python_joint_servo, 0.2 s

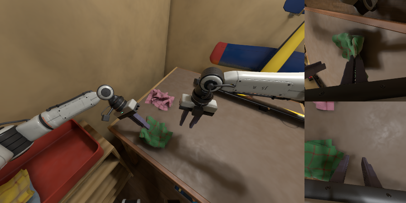R joints 96 44 -103 111 -88 77 80, 428 -167 879, 2 6 -100, -25 -97 -6, 37. L joints 55 37 -64 94 98 -72 -149, 430 30 848, -17 -64 -75, 19 73 -66, 3. Torso joints 340. Base. Head 0 45. Camera 151 0 1312, 71 0 -71, 0 -100 0
right.servo_j([1.680, 0.774, -1.793, 1.936, -1.544, 1.348, 1.402])
right.gripper.move(0.037)
left.servo_j([0.966, 0.646, -1.120, 1.648, 1.712, -1.249, -2.597])
left.gripper.move(0.003)
torso.move(0.340)
base.move(0.000, 0.000, 0.000)
head.move(0.002, 0.786)

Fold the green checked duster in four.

right.servo_j([1.657, 0.621, -1.786, 1.850, -1.548, 1.362, 1.470])
left.servo_j([0.945, 0.678, -1.114, 1.615, 1.715, -1.258, -2.668])
left.gripper.move(0.000)
head.move(0.005, 0.785)
